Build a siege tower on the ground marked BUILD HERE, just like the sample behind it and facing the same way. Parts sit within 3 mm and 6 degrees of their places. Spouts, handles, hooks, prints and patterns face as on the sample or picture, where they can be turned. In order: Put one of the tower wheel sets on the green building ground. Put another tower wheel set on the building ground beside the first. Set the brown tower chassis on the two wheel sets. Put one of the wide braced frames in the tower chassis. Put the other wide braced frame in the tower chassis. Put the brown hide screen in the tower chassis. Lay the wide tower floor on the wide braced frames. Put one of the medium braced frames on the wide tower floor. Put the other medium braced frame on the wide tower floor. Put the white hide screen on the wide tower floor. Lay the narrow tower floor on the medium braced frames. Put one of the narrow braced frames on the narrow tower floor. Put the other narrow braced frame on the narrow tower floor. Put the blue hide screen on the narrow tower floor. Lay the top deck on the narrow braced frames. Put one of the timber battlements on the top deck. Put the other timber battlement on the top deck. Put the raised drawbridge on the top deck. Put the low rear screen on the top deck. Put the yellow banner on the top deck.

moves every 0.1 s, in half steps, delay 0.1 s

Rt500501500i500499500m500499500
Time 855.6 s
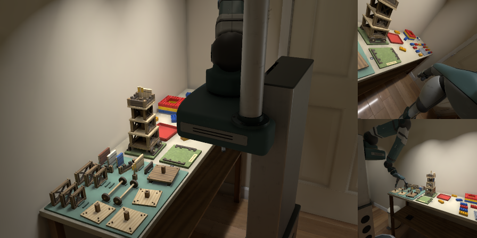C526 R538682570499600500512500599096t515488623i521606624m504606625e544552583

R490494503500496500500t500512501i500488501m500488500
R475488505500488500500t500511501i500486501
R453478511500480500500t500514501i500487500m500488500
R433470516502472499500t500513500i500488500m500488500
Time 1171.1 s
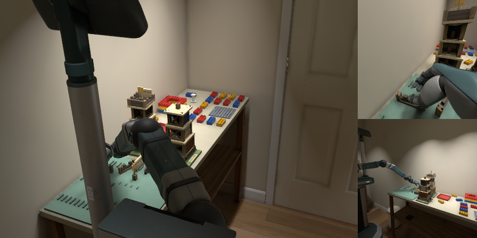C526 R412713593436575519526498596019t515530624i521564626m504564626e472628488

hold
hold
R500508500
R499520498
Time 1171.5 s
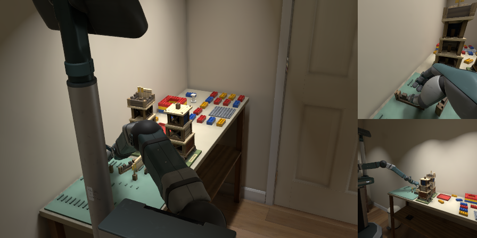C526 R412714593436575519527498596019t515530624i521564626m504564626e472629489

R499528498
R500528500
R502526499
R500520500
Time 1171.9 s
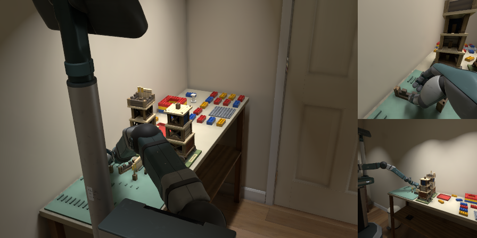C526 R412720593436575519527498596019t515530624i521564626m504564626e472633489

R500514500
hold
hold
hold
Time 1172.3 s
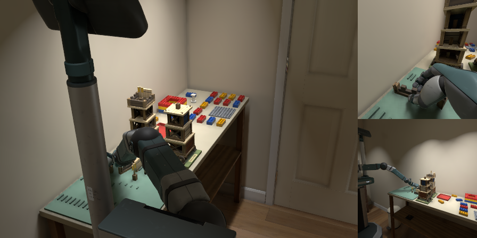C526 R412723593436575519527498596019t515530624i521564626m504564626e472636490

Rt500505500i500494500m500494500
hold
Rt500505500i500494500m500494500
Rt500505500i500494500m500494500
Rt500505500i500494500m500494500
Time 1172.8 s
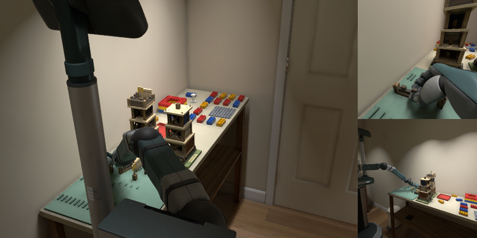C526 R412723593436575519527498596009t515535625i521558626m504558626e472636490

Rt499500500i500493500m500496500
Rt500505498i500497498m500499498
Rt501510497i500496498m500498498
Rt501513495i500496497m500498498
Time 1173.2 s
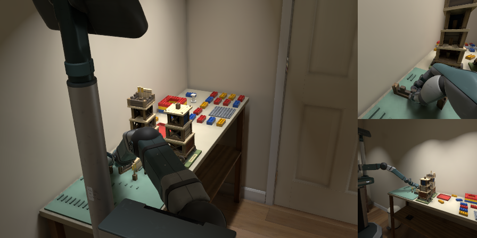C526 R412722593436575519527498596005t515534625i521554626m504555626e472636490

Rt501511496i500494497
R502492499t501511496i499492497m500496498
R502478499t501510497m500495498
R500460496
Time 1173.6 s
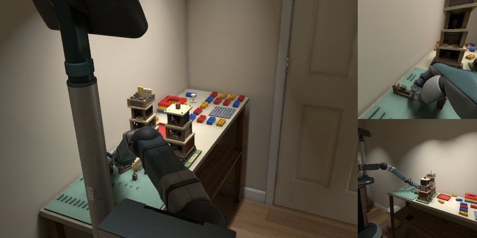C526 R412722593436575519527498596003t515537624i521555625m504556625e472635490

R498450489
R498438473500498500500
R495430452500496500500
R494426434500494500500
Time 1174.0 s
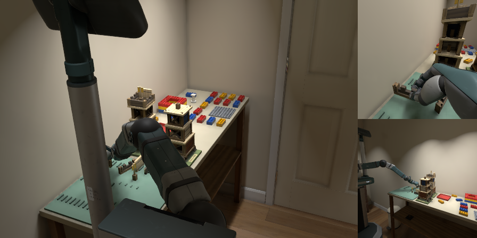C526 R412712591436575519526498597003t515536624i521555626m504555625e472625487

R492426426500494500500
R491426424500494500500
R492426426498494501500
R489426425497494499500
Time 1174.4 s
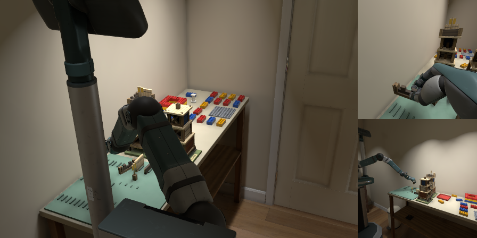C526 R411697576435574517522497597003t515536624i521555626m504555625e474605479

R489426425499492498500
R491426424500492500500
R490426423500492500500
R488426424499492498500
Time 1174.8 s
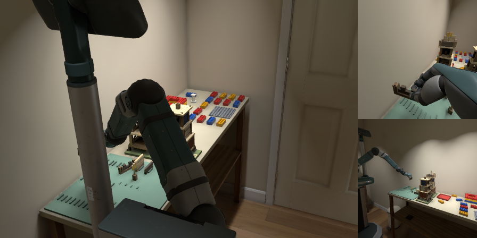C526 R410681561434574514518498598003t515536624i521555626m504555625e477589466

R489426425497492499500
R489426425498492501500
R491426424500492500500
R489426425499490498500
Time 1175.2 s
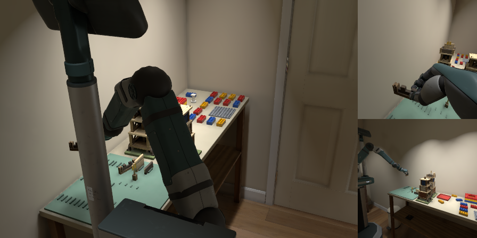C526 R409665545434574510513498599003t515536624i521555626m504555625e482577453

R490428427499490498500
R490440439500492500500
R493456453500494500500
R494474471
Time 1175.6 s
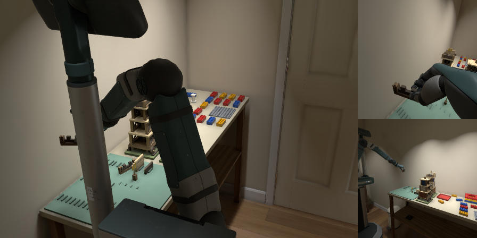C526 R407651531434574506506498600003t515536624i521555626m504555625e489569439

hold
R496498498
hold
R499500498500500500500
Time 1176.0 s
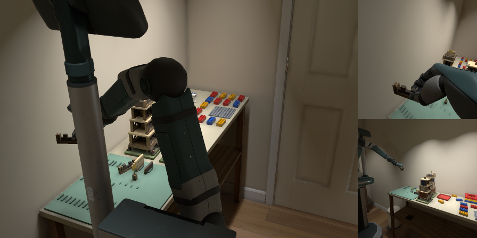C526 R407648527434575505505498600003t515536624i521555626m504555625e490567436

hold
hold
B506500498
B517500493
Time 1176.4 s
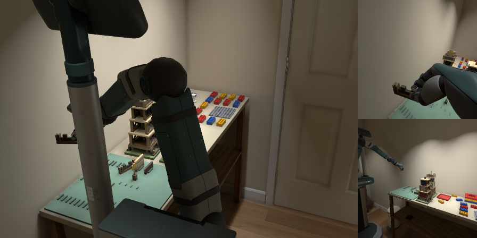C526 R407648527433575504504498600003t515536624i521555626m504555625e490567436

R503500505 B530500488
B541499483
B550499479
B558499477
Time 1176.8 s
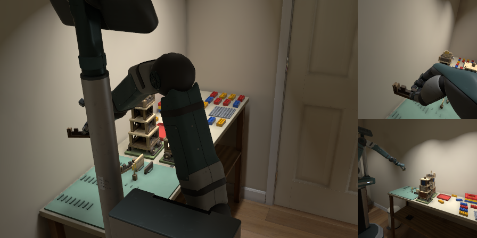C526 R416648540434575507508498600003t515536624i521555626m504555625e497567446

B563499476
B566498473
B566498472
B565498474
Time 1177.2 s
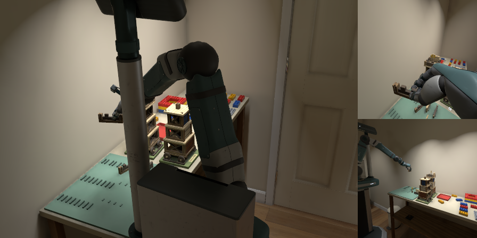C526 R439648569434575512515498599003t515536624i521555626m504555625e512567469

Rt500511497m500497499 B561499477
B555499479
B545499481
B535499485
